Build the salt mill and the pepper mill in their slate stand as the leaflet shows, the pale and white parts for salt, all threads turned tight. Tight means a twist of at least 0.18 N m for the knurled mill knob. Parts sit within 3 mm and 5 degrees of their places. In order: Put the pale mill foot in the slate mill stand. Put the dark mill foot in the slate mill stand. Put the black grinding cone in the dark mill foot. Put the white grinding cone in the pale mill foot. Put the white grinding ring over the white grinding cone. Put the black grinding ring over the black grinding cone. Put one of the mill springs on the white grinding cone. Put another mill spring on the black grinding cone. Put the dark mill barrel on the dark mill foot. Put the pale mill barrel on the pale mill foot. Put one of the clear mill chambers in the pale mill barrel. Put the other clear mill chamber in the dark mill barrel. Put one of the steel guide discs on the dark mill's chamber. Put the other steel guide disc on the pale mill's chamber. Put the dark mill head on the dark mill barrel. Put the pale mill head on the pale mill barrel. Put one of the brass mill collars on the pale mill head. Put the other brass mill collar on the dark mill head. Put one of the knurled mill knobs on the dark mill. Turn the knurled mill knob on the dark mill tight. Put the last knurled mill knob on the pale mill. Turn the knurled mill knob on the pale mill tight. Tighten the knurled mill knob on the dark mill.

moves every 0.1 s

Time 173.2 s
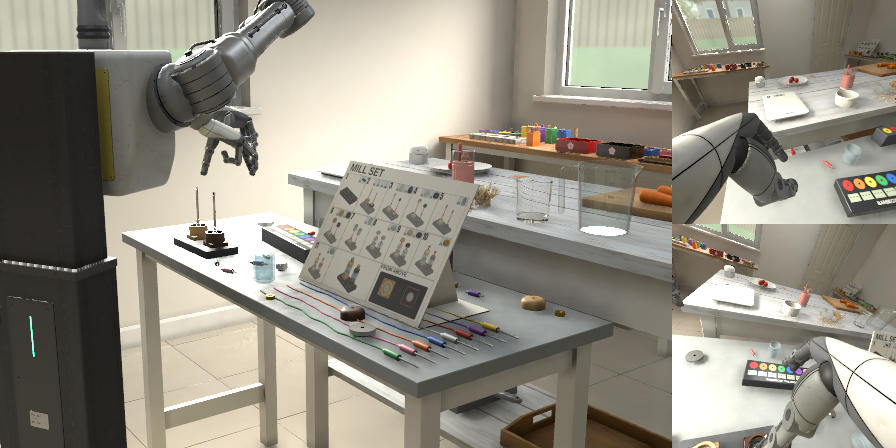C512 R430574768496596528599500511103t509490633i526610636m507612635r489544571e471476734 L435568833530587460420499440016t515472634i516426636m506453580r489457571e321530796

R509498501498498499500t501508501i500497500m500493500
R519496504496495499500t502510501i500494500m500490500
R532500508495494499500t502510500i500491500m500490500
R543506511496494500500t502510500i500491500m500490500e532501482
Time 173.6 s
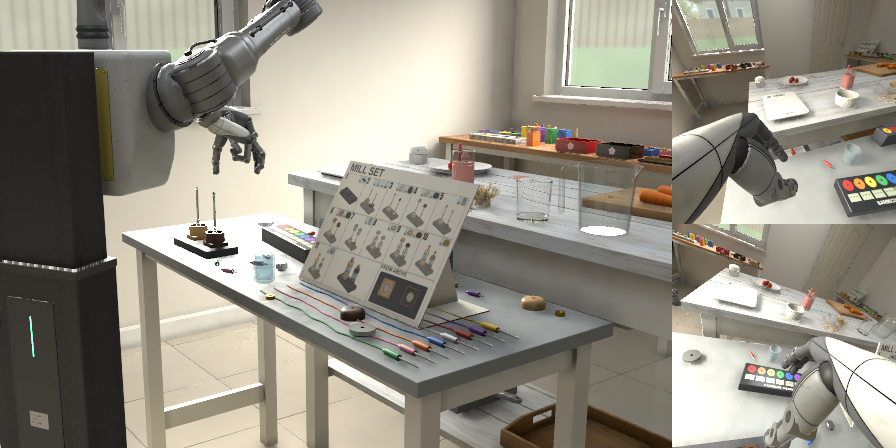C512 R435573769496597524599500516088t510500634i525605636m507603635r489544571e477475730 L435568833530587460420500440016t515472634i516426636m506453580r489457571e321530796

R548510513496495500500t502510500i500490500m500490500
R548512513496495499500t501504500i500490500m500495500
R547515514496495498500t501504500i500497500m500495500
R546516515497495498500i500497500
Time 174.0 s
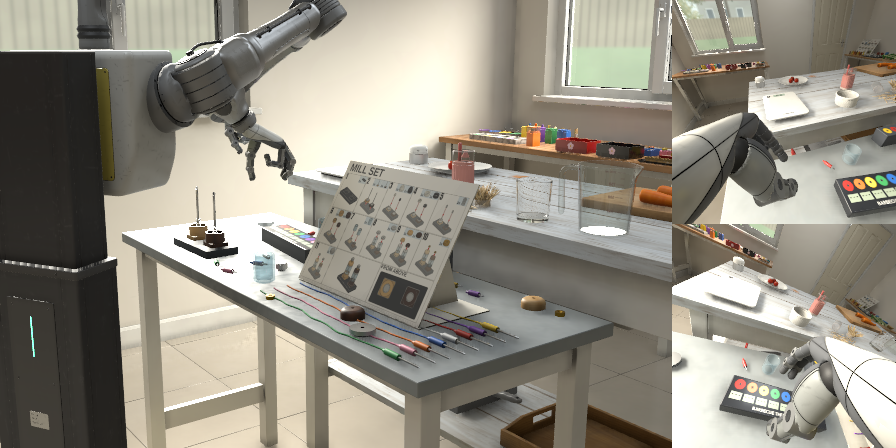C512 R455579775495598517597501524067t512509634i525592636m507593635r489544571e490478723 L435568833530587460420499440016t515472634i516426636m506453580r489457571e321530796

R545519515496495499500t500503500i500499500m500498500
R543521515496494499500t500512499i500493499m500494499r500500498
R542523516496494498500t500501500i500499500m500499500r500500501
R541524516496494498500i501500500r500500501
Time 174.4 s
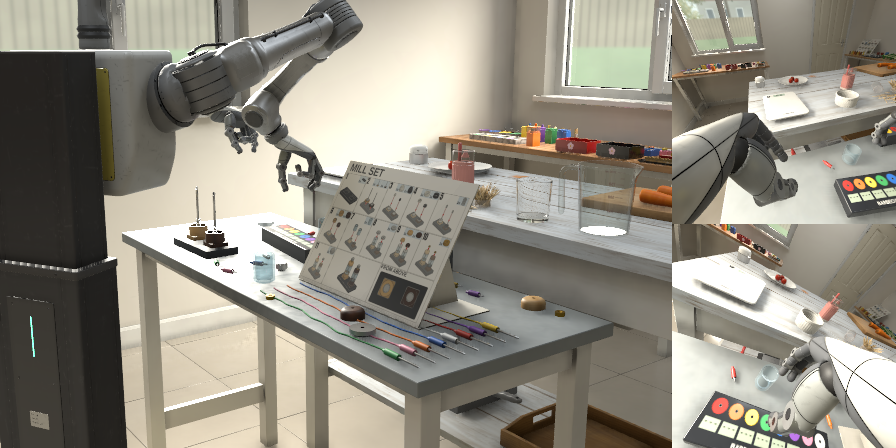C512 R476589783496600509595501533054t513517634i525588635m507588635r489543570e499484719 L435568833530587460420499440016t515472634i516426636m506453580r489457571e321530796

R540525516497494498500i500502500
R538526515497494498500
R530524511497495498500t500499500
R520520507497496498500
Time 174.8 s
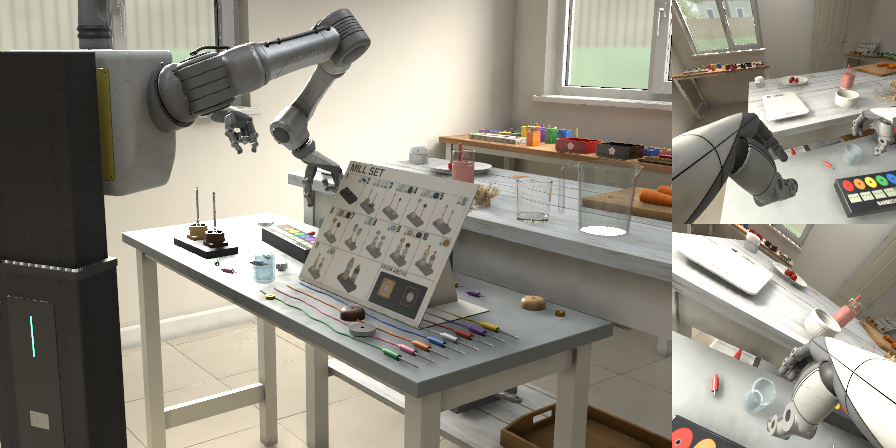C512 R493600789498600502591501540060t512513634i525590635m507590635r489544571e503493718 L435568833530587460420499440016t515472634i516426636m506453580r489457571e321530796

R509512504499497498500
R503505502500498499500
hold
R500500499
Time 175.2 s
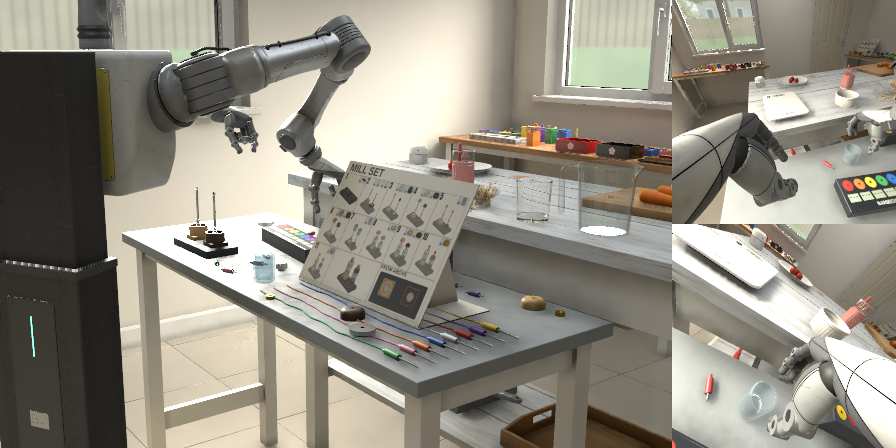C512 R495603790499600500590500543061t512513634i525590635m507590635r489544571e503496719 L435568833530587460420499440016t515472634i516426636m506453580r489457571e321530796

hold
hold
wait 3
R498499499
hold
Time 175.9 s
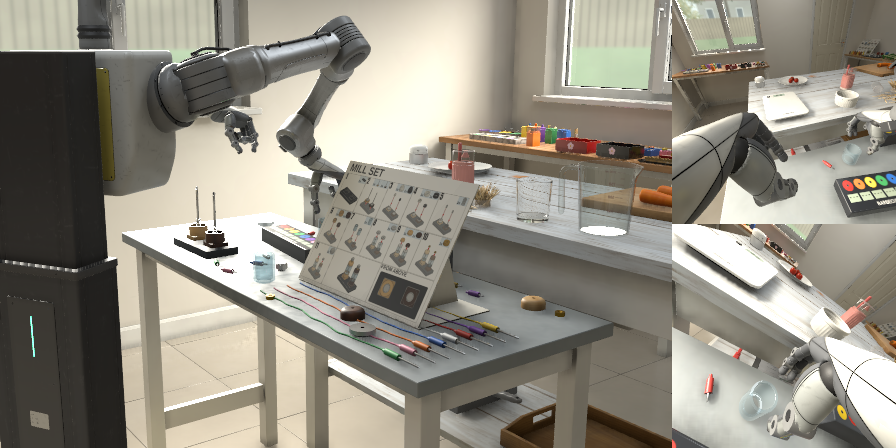C512 R495604790499600501590500543061t512513634i525590635m507590635r489544571e503496719 L435568833530587460420499440016t515472634i516426636m506453580r489457571e321530796

hold
hold
R497505503e494507508
R494511507e490511513
R494516507
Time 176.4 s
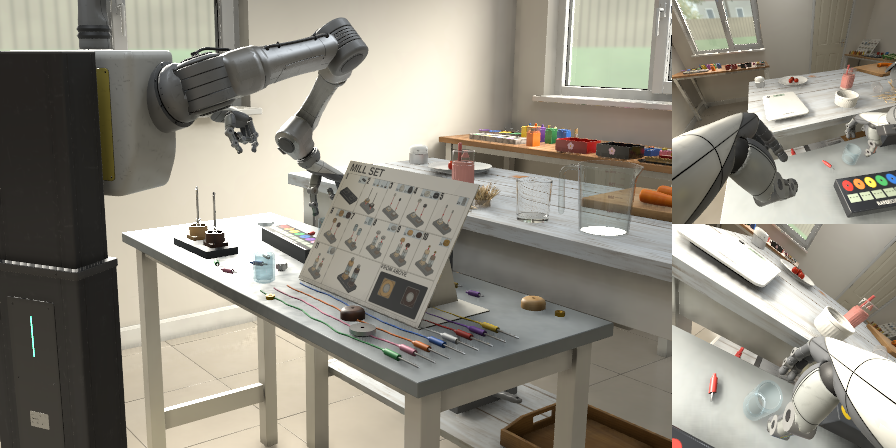C512 R494606792499600500590500543061t512512634i525590635m507590635r489544571e501498722 L435568832530587460420499440016t515472634i516426636m506453580r489457571e321530796

R496518505
R498517502
R499513499 L500498498
R500506498
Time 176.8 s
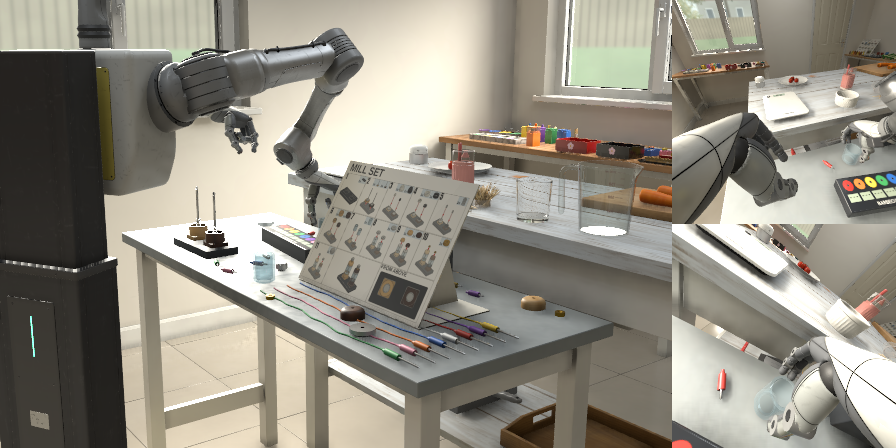C512 R493613793499600500590500543061t512512634i525590635m507590635r489544571e499503724 L435568833530587460420499440016t515472634i516426636m506453580r489457571e321530796

hold
R500499499
Rt500502500i500498500m500498500
Rt501505500i500495500m500495500
Rt501508500i500492500m500492500
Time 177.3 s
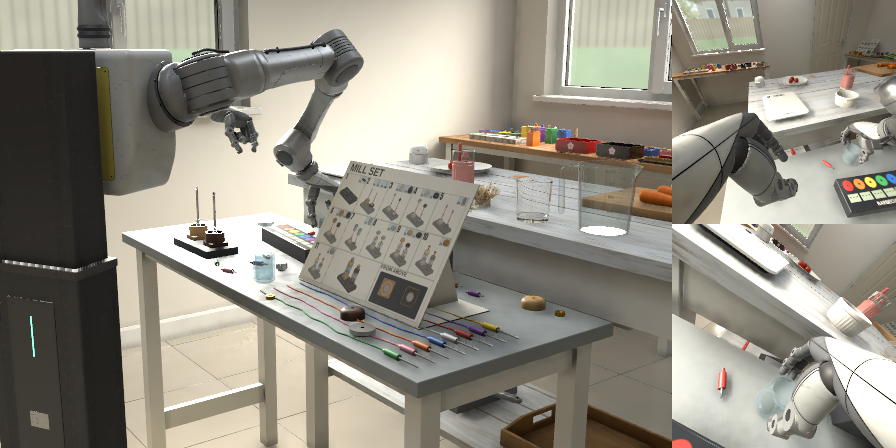C512 R493614793499600501590500543057t513514634i525588635m507587635r489544571e499503725 L435568833530587460420499440016t515472634i516426636m506453580r489457571e321530796

Rt502509500i500490500m500495500
Rt501504500i500495500m500495500
Rt500499500i500501500m500499500
Rt500507499i500497500m500496499r500500499
Rt501517497i499492499m500492498r500500497
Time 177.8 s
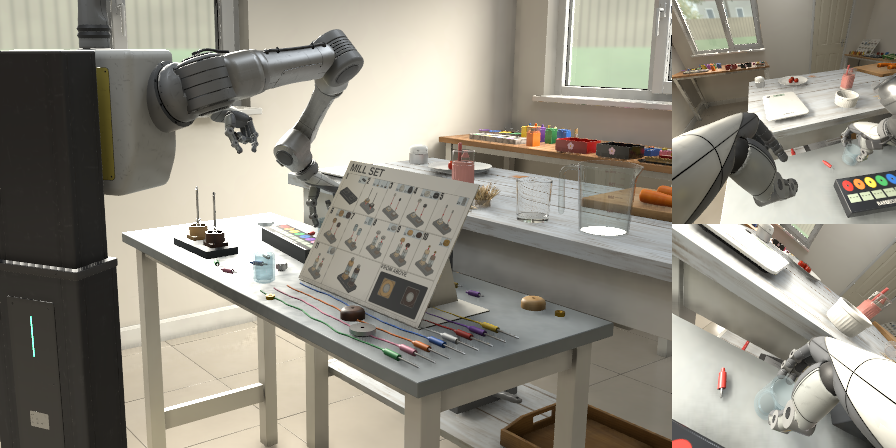C512 R493614793499600501590500543045t514520634i526581635m507582635r489544571e499503725 L435568833530587460420499440016t515472634i516426636m506453580r489457571e321530796

Rt502523495i499489498m500490497
Rt501521495m500490497r500500497
Rt502523495i499488498m500487497r500500497
Rt501522495r500500497
